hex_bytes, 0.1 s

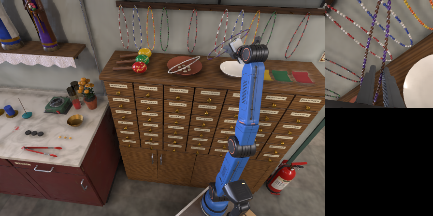R 378 529 1057, -16 37 92, 59 78 -21, 15. Camera 2055, 0 69 72, 100 0 0

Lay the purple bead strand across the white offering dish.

7FB8777D17987E28D3FFF
